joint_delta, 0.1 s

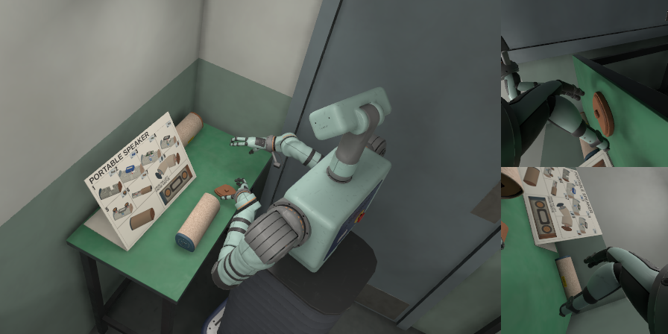R joints -4 27 -8 115 49 -39 -27, 454 -229 133, 63 2 -78, 59 64 49, 81, tips 13 -9 104, 18 87 105, 4 88 106. L joints 16 6 -60 90 -12 -45 -6, 381 -104 34, 78 5 -62, -11 99 -5, 81, tips 12 11 103, 18 -89 104, 3 -89 105. Torso joints 357. Base. Camera -180 784 1263, 34 -61 -72, -75 -63 18

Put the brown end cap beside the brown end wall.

Ri500501500m500500500 L511495503452472548508499t500493501i500507501m500503500 B500500500
